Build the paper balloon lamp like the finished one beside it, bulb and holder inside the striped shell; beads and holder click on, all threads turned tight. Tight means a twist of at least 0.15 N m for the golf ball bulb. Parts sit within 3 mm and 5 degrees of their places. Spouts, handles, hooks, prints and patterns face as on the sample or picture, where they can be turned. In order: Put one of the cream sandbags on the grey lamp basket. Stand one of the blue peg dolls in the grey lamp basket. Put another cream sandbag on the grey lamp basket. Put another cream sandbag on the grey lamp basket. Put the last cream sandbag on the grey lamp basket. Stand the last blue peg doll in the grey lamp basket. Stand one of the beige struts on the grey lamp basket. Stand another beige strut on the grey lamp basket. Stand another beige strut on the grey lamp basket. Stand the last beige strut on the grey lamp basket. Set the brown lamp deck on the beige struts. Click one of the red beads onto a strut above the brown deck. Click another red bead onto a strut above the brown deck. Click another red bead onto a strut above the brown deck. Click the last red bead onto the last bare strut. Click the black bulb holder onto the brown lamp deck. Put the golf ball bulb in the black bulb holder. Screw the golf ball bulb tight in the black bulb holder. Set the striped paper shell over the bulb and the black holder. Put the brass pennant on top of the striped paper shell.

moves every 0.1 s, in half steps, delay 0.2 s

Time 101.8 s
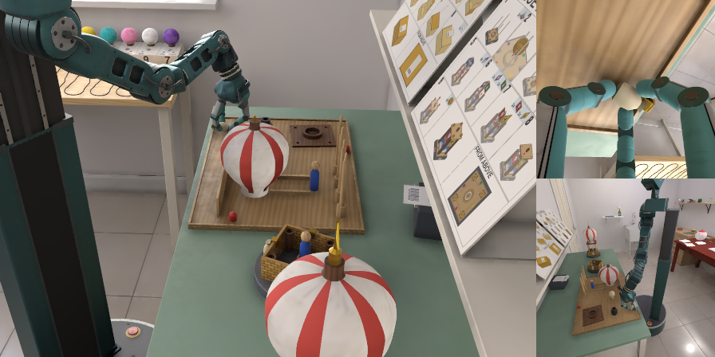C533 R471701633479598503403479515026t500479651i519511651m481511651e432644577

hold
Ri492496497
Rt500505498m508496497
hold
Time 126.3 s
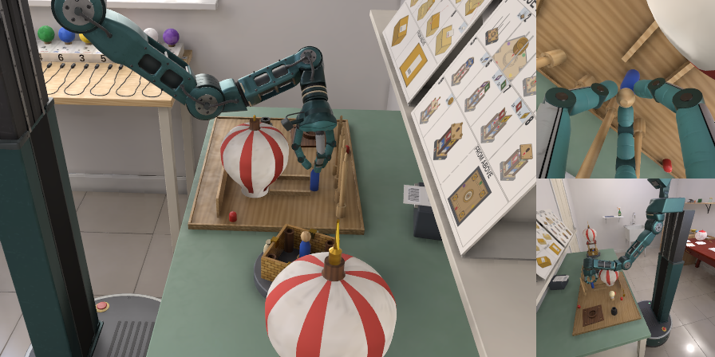C533 R531688558503598482486519597018t500483652i515509653m485509653e464651572

Rt500511494i485491491m515491491
Rt500518489i476486483m524486483
Rt500521488i474485481m526485481
Rt500520489m525485482
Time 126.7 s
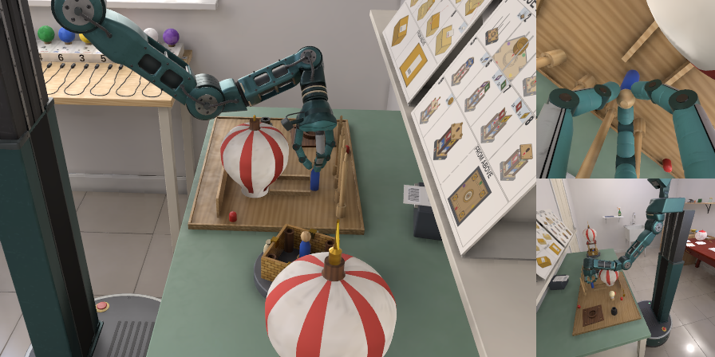C533 R531688558503598482486519597014t500485652i513508652m487508652e464651572

R498500500t500516491i478487485m522487485
Rt500516491
R500500500
R500496500
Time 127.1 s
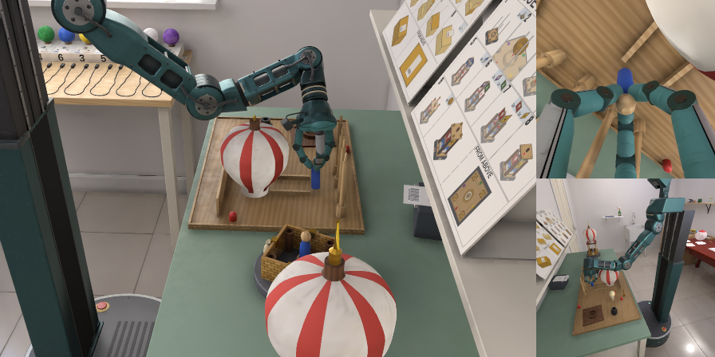C533 R531688558503598482486519597008t500488650i510506651m489506651e464651572

R500482502
R500462506
R500434512498500500500
R498414516496500498500
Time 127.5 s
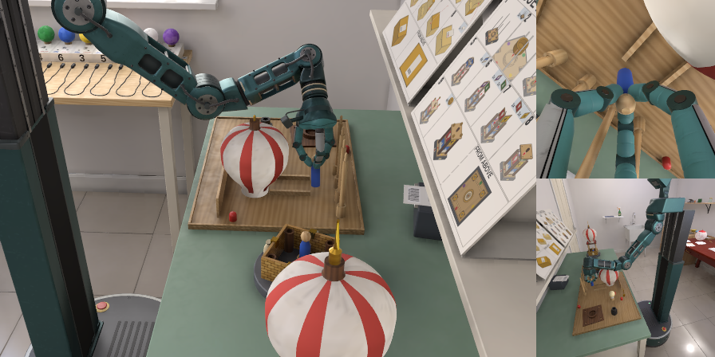C533 R531685558503598482486519597008t500488650i510506651m489506651e464651573

R496408520490500490500
R494410518484500480500
R494412508482500476500
R492420488484502480500
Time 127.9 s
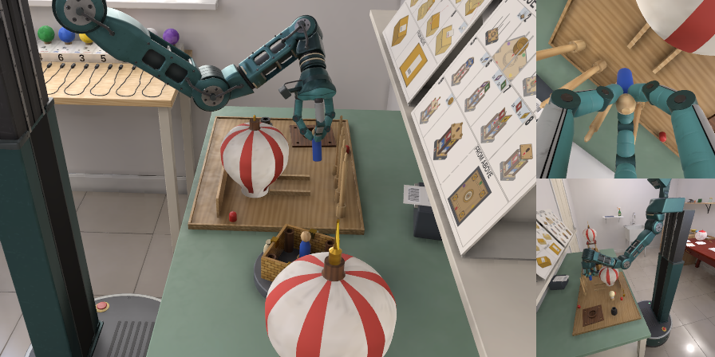C533 R530665562511596475487527596008t500488650i510506651m489506651e466647578

R491446448490506490500
R487476410498508500500
R485494390502510504500
R485500388502510504500
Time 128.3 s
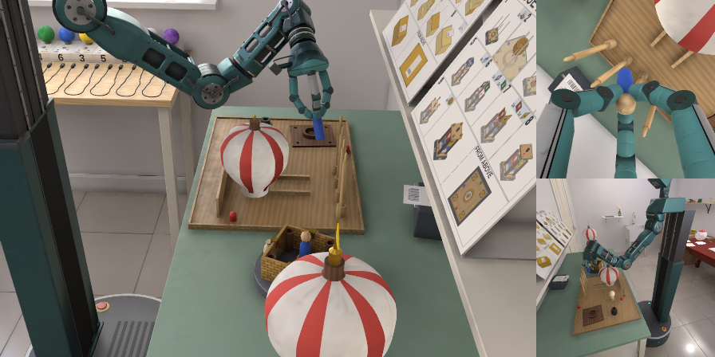C533 R528653552519593467493534594008t500488650i510506651m489506651e467647575

R485500392504512506500
R483500394506512506500
R485500392508512508500
R485500390510512508500
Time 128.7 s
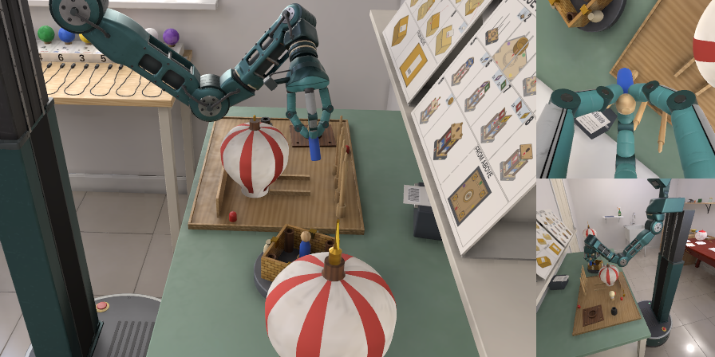C533 R525652530513594469499531595008t500488650i510506651m489506651e468648565

R485498390512512508500
R485498390514512508500
R485498390514510508500
R485502392514510508500
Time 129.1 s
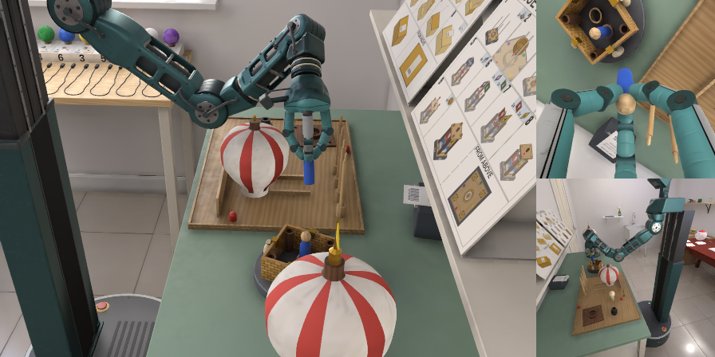C533 R521653504503597478507522597008t500488650i510506651m489506651e471642545

R485516396516510508500
R485534402518510506500
R489560424516508504500i479486485m521487485
R493580450512508502500i479486485m521487485
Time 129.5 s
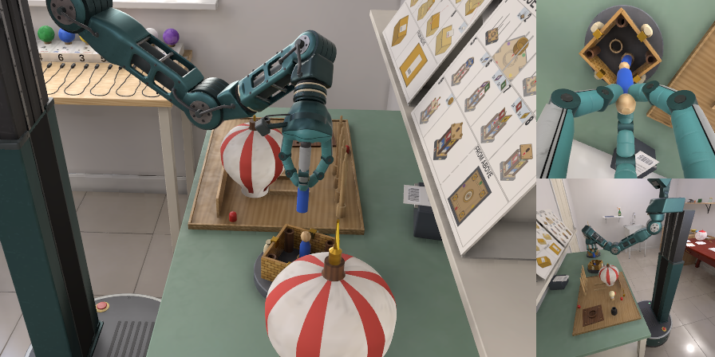C533 R518656481496599491513510599008t500488650i510506651m489506651e471634528

R498584478i479486485m521487485
R500574496502502500500i479486485m521487485
R500556502i479486485m521486485
R500538500i479486485m521486485
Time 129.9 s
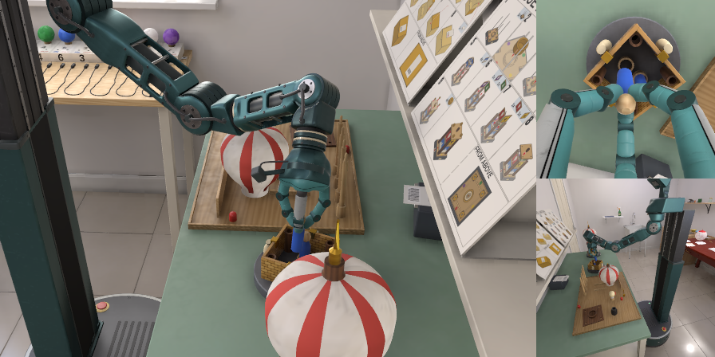C533 R517673474494600497517504598008t500488650i510506651m489506651e468635524

R500518500i479486485m521486485
Ri479486485m521486485
Ri479486485m521486485
Ri479486485m521486485
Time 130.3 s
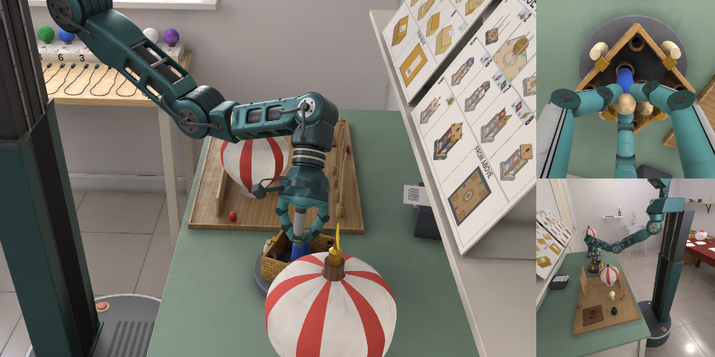C533 R517679474494600497517504598008t500488650i510506651m489506651e467637525

R500500500i479486485m521486485
R498504500i479486485m521486485
R498508498502502498500i479486485m521486485
R498510498i479486485m521486485
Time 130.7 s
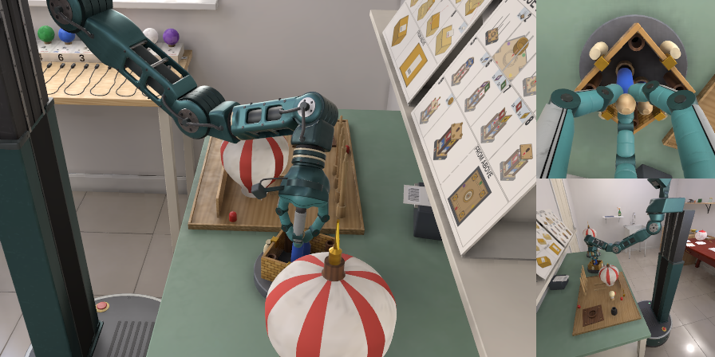C533 R516679475494600497517504598008t500488650i510506651m489506651e467637525

R500510500i479486485m521486485
R500512502i479486485m521486485
R500512502i479486485m521486485
R500510500i479486485m521486485
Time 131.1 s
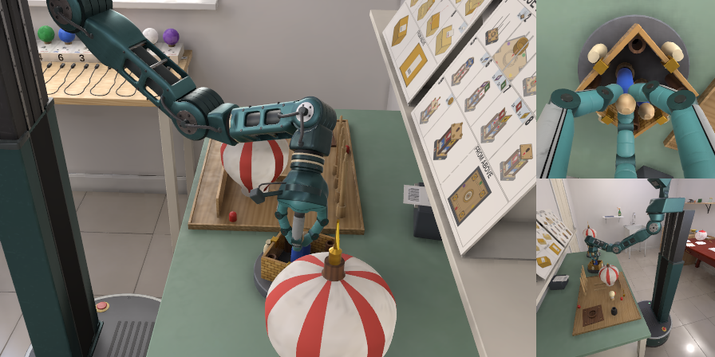C533 R516681474495600498518503598008t500488650i510506651m489506651e466638525

R500510500i479486485m521486485
R500510500i479486485m521486485
R500510500i479486485m521486485
R500512500i479486485m521486485
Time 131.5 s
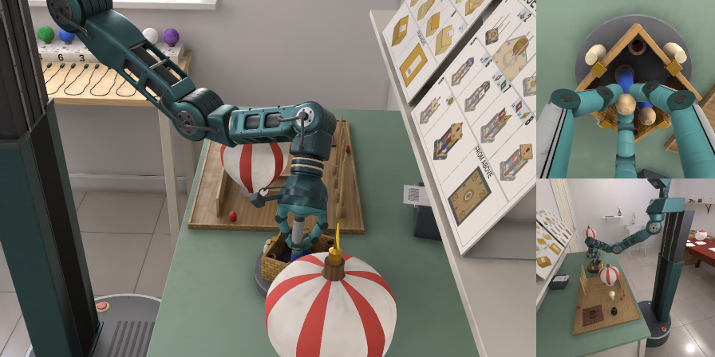C533 R516683474495600498518503598007t500488650i510506651m489506651e466638525

R500500500i479486485m521486485
Ri479486485m521486485
Ri479486485m521486485
Ri479486485m521486485
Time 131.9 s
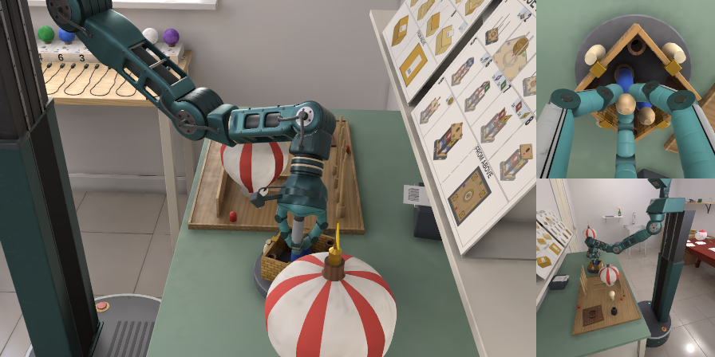C533 R516683475495600498518503598007t500488650i510506651m489506651e466638525

Ri479486485m521486485
Ri479486485m520486485
R500502500i479485485m520486485
R500504500i479485485m520486485
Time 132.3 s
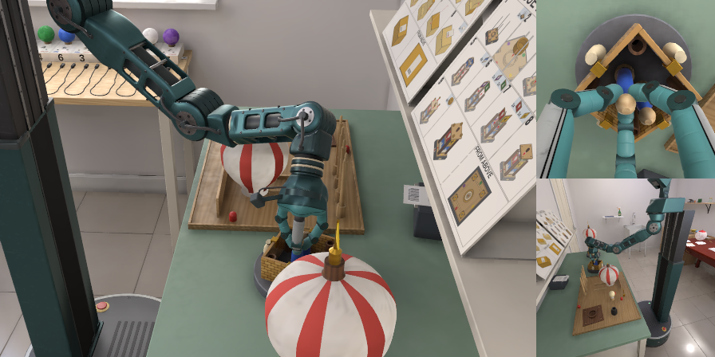C533 R516683475495600498518503598007t500488650i510506651m489506651e466638525

R498506500i479485485m520486485
R498510500i480485485m520486485
R498512500i480485485m520486485
Ri480485485m520486485
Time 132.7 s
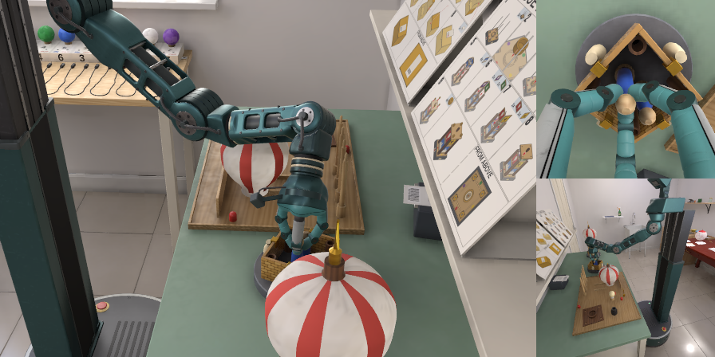C533 R516683474495600498518503598007t500488650i510506651m489506651e466639525

Ri480485485m520485485
R500502498i480485485m520485485
Ri480485485m520485485
Ri480485485m520485485
Ri480485485m520485485
Ri480485485m520485485
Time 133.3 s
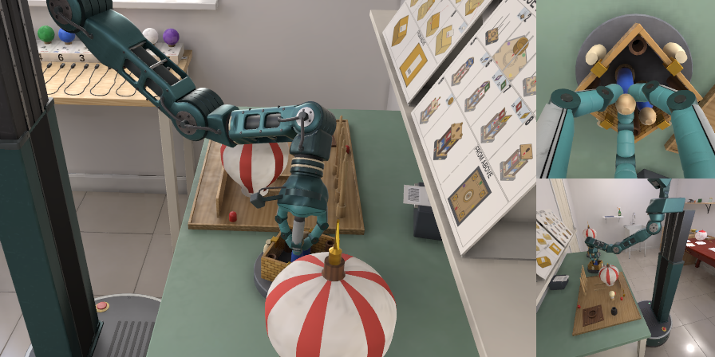C533 R516683474495600498518503598007t500488650i510506651m489506651e466638525

R500502500i480485485m520485485
R498498500i480485485m520485485
R498492500i480485485m520485485
R500486500i480485485m520485485
R500482500i480485485m520485485
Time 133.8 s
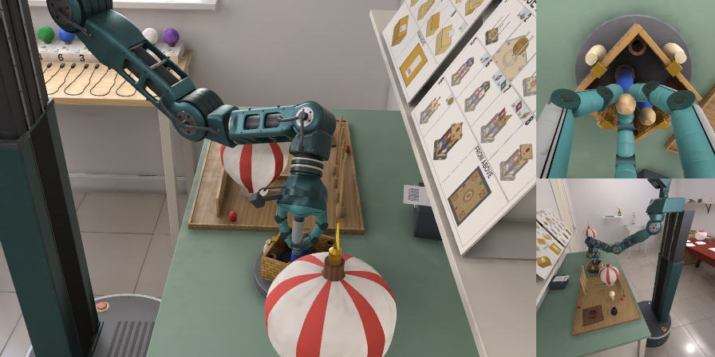C533 R516683474495600498518503598007t500488650i510506651m489506651e466639525

R500486500i480485485m520485485
Ri480485485m520485485
Ri480485485m520485485
Ri480485485m520485485
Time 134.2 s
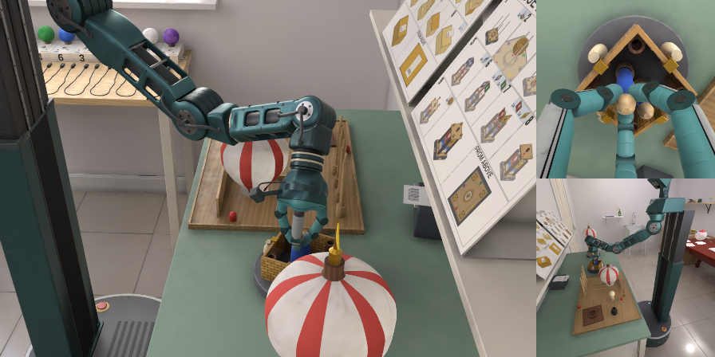C533 R516680474495600498518503598007t500488650i510506651m489506651e466638524

Ri480485485m520485485
R500502502i480485485m520485485
R500506502500498502500i480485485m520485485
R500510502i480485485m520485485
R502510500i480485485m520485485
R500510500i480485485m520485485
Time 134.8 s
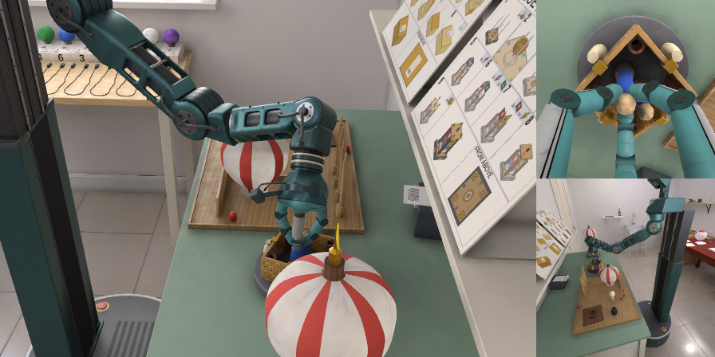C533 R516681474494600498517503598007t500488650i510506651m489506651e466638525

R500510500i480485485m520485485
R500510500i480485485m520485485
R500510500i480485485m520485485
R500500500i480485485m520485485
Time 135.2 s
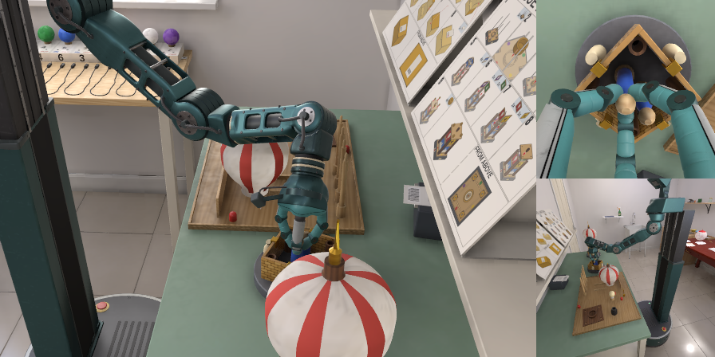C533 R516683474494600498517503598007t500488650i510506651m489506651e466638525

Ri480484485m520485485
Ri480484485m520485485
R500500500i480484485m520485485
Ri480484485m520485485
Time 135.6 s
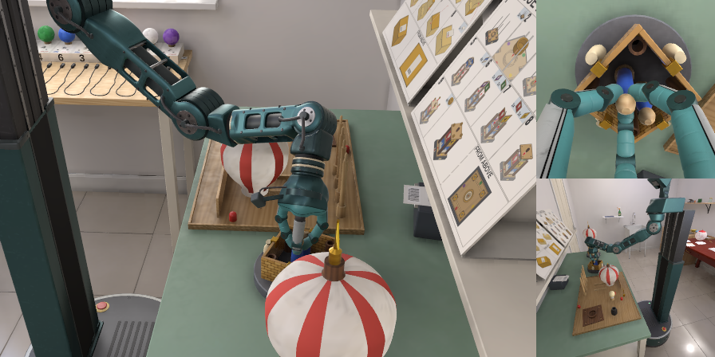C533 R516683474494600498517503598007t500488650i510506651m489506651e466638525

Ri480484485m520485485
Ri480484485m520485485
R500504500i480484485m520485485
R500506500i480484485m520485485
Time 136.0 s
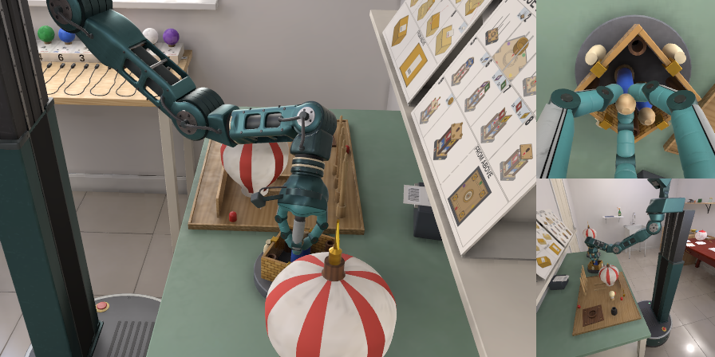C533 R516683475494600498517503598007t500488650i510506651m489506651e466638525

R500508500i480484485m520485485
R500510500i480484485m520485485
Ri480484485m520485485
Ri480484485m519485485
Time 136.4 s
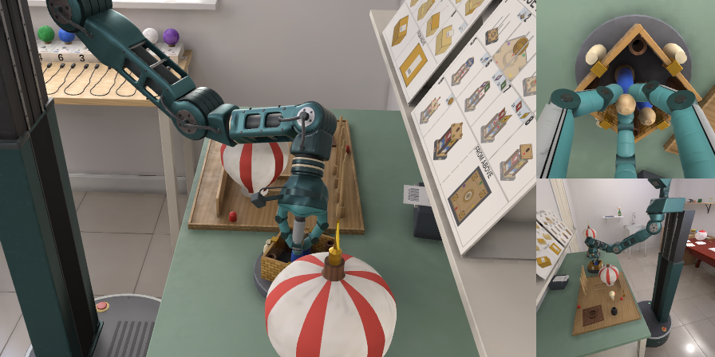C533 R516683474494600498517503598007t500488650i510506651m489506651e466638525

Ri480484485m519484485
Ri480484485m519484485
R498508500t500517490i480484484m519484485
R498500500i480484484m519484485
R500494500i480484484m519484485
R500488500i480484484m519484485
R500484500i480484484m519484485
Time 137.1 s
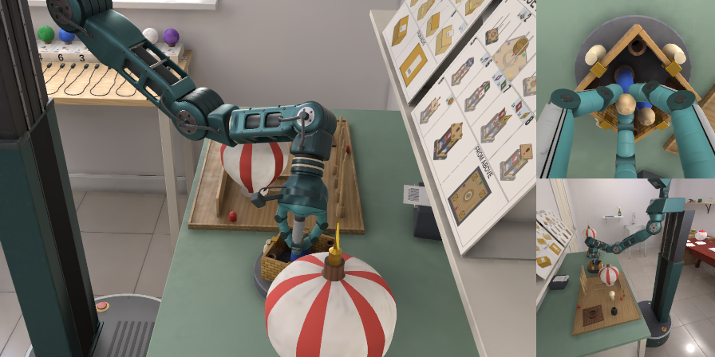C533 R516683475494600498517503598007t500488650i510506651m489506651e466638525

Ri480484484m519484485
Ri480484484m519484485
Ri480484484m519484485
Ri480484484m519484485
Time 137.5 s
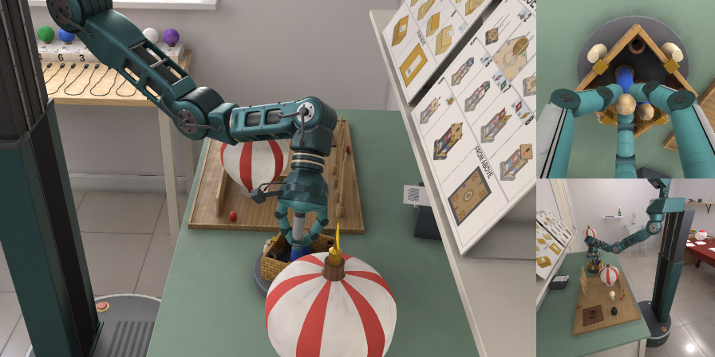C533 R516681474494600498517503598007t500488650i510506651m489506651e466638525

Ri480484484m519484485
R500504500502502498500i480484484m519484485
R500508500i481484484m519484485
R500508498502500498500i481484484m519484485
R500508498i481484484m519484485
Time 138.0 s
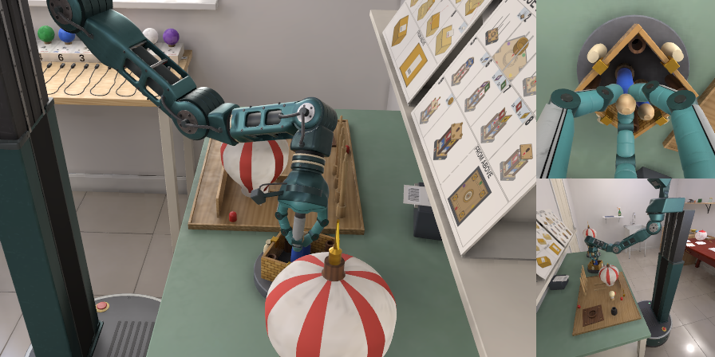C533 R516681474495600499518502598007t500488650i510506651m489506651e466638524

R498508500i481484485m519484485
R498510500i481484485m519484485
R500510500i481484485m519484485
R500500500i481484485m519484485
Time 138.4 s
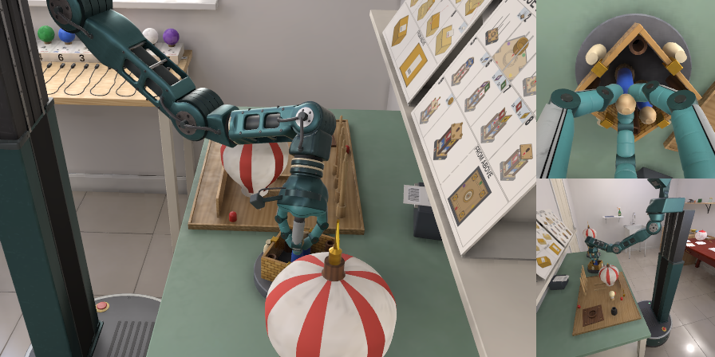C533 R516683474495600500518501598007t500488650i510506651m489506651e466638524

Ri481484485m519484485
Ri481484485m519484485
Ri481484485m519484485
Ri481484485m519484485
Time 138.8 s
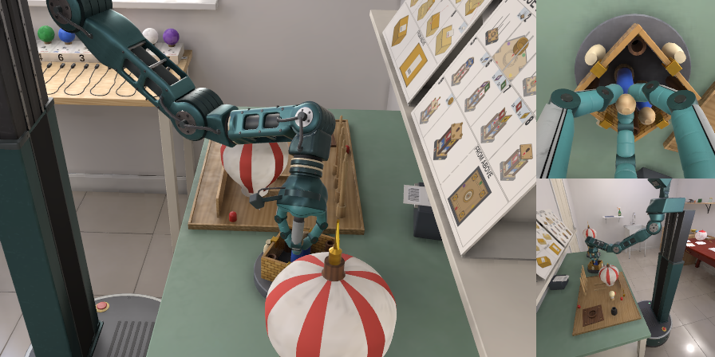C533 R516683474495600500518501598007t500488650i510506651m489506651e466638524

Ri481484485m519484485
Ri481484485m519484485
R500502500i481484485m519484485
R500506500i481484485m519484485
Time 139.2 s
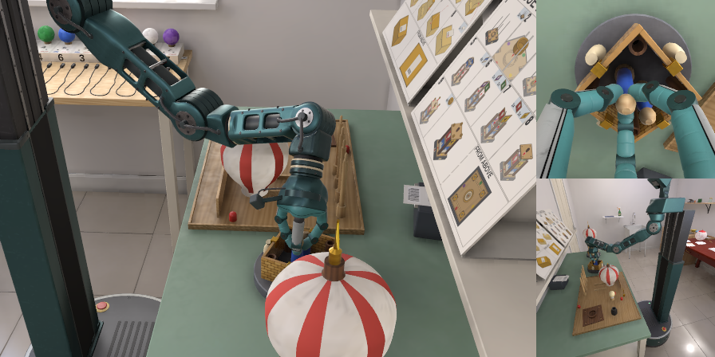C533 R516683474495600500518501598007t500488650i510506651m489506651e466638524

R500508500i481484485m519484485
R500510500i481484485m519484485
R500512500i481484485m519484485
Ri481484485m519484485
R500502498i481484485m519484485
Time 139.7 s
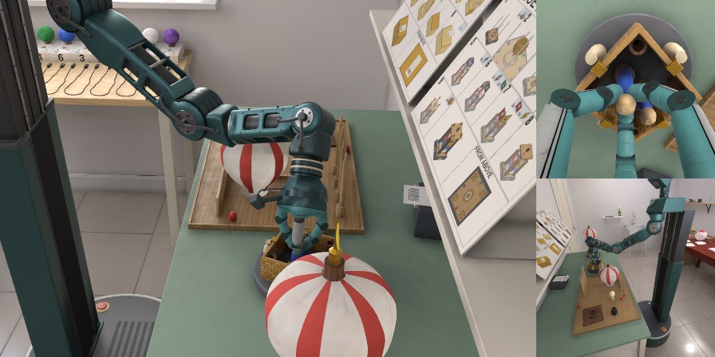C533 R516683474496600499518502598007t500488650i510506651m489506651e466638524

Ri481484485m519484485
Ri481484485m519484485
R500502500i481484485m519484485
Ri481484485m519484485
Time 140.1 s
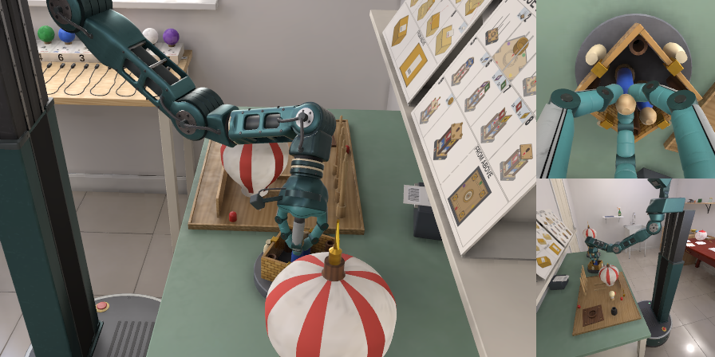C533 R516683474495600500518501598007t500488650i510506651m489506651e466638524

Ri481484485m519484485
R500500500i481484485m519484485
R498494500i481484485m519484485
R498486500i481484485m519484485
R500482500i481484485m519484485
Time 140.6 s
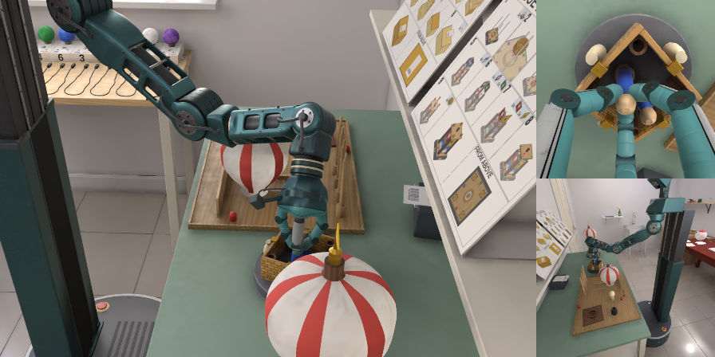C533 R516683474495600500518501598007t500488650i510506651m489506651e466638524

R500484500i481484485m519484485
Ri481484485m519484485
Ri481484485m519484485
Ri481484485m519484485
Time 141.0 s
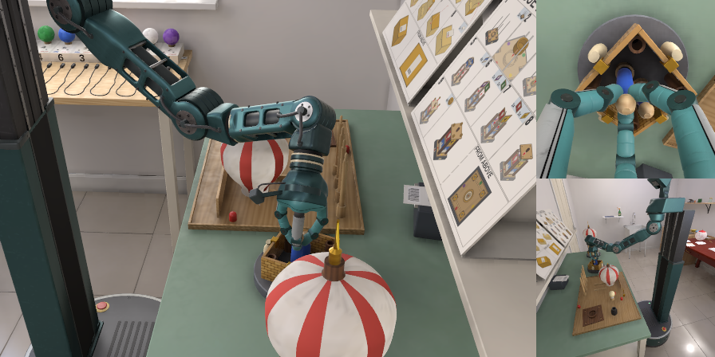C533 R516680474495600499518501598007t500488650i510506651m489506651e466638524

Ri481484485m519484485
R502500502500500502500i481484485m519484485
R502504504i481484485m519484485
R504508504500500502500i481484485m519484485
R502512502i481484485m519484485
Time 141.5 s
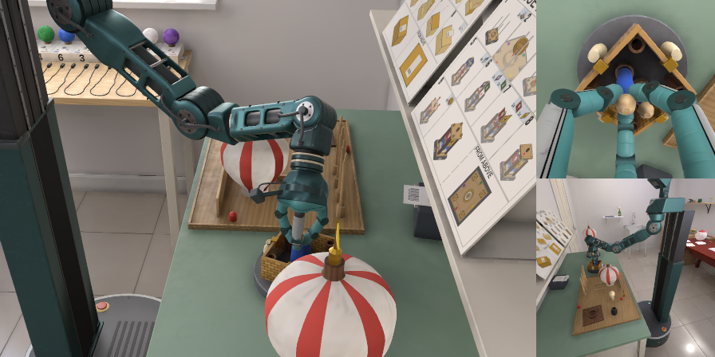C533 R516680474494600500518501598007t500488650i510506651m489506651e467637524

R500510500i481484485m519484485
R500510500i481484485m519484485
R500512500i481484485m519484485
R500512502i481484485m519484485
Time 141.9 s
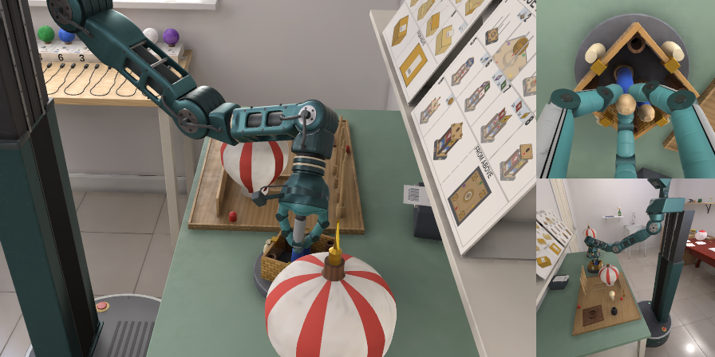C533 R517682475494600500518502598007t500488650i510506651m489506651e467637524

R500510502i481484485m519484485
Ri481484485m519484485
Ri481484485m519484485
R498500500i481484485m519484485
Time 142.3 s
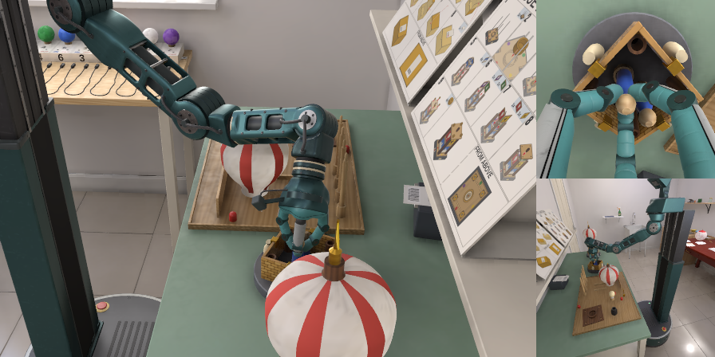C533 R517685475494600500518502598007t500488650i510506651m489506651e466638524

Ri481484485m519484485
R500498500i481484485m519484485
R500488500i481484485m519484485
R500482500i481484485m519484485
R498488500t500518490i481484485m519484485
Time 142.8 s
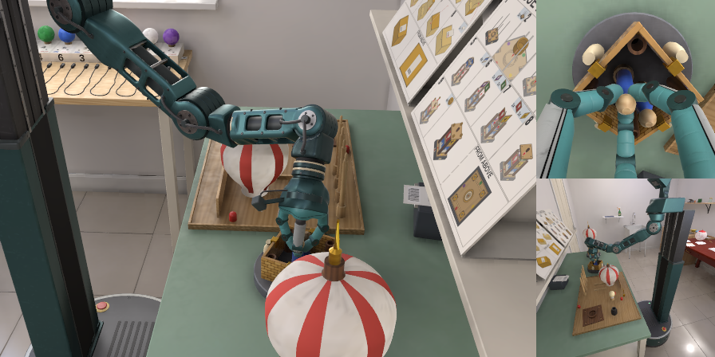C533 R517684475494600500518501598007t500488650i510506651m489506651e467637524

Ri481484485m519484485
R500500500i481484485m519484485
Ri481484485m519484485
Ri481484485m519484485
R498502498i481484485m518484485
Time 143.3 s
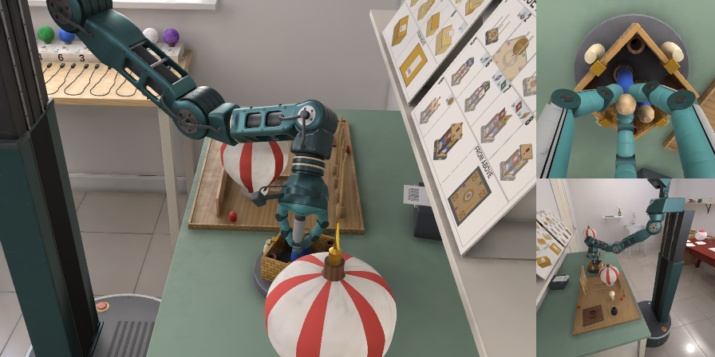C533 R516682475494600500518502598007t500488650i510506651m489506651e467637524

R496506498500500502500i481484485m518484485
R496510498i481484485m518484485
R500510500i481484485m518484485
R500512500t500517490i481484485m518484485
